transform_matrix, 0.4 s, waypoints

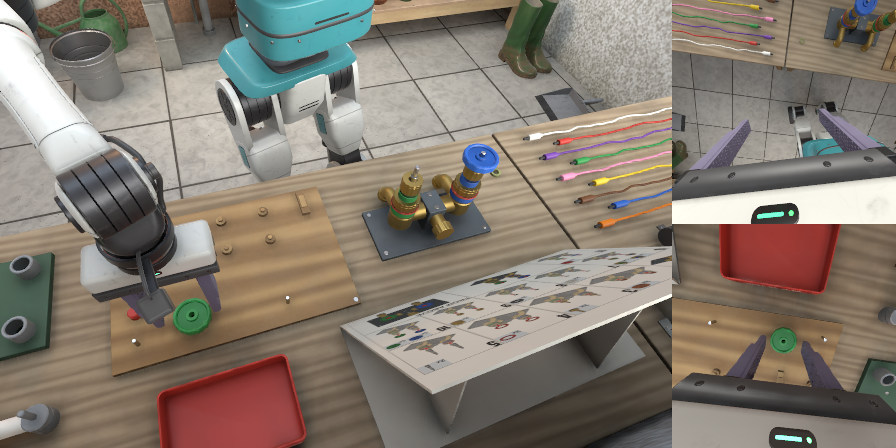R 497 -486 895, 0 0 -100, -28 -96 0, 66. L 341 228 1179, 0 0 -100, 0 -100 0, 128. Base. Camera 771 -459 1429, -43 36 -83, 57 82 6
right matrix: 0.961 -0.277 -0.002 0.497 -0.277 -0.961 0.001 -0.486 -0.003 0.000 -1.000 0.895; gripper: 0.066
left matrix: 1.000 0.000 -0.001 0.341 0.000 -1.000 -0.001 0.228 -0.001 0.001 -1.000 1.179; gripper: 0.128
base: 0.000 0.000 0.000

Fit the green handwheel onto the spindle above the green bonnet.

right matrix: 0.961 -0.277 -0.003 0.498 -0.277 -0.961 -0.001 -0.485 -0.003 0.002 -1.000 0.873
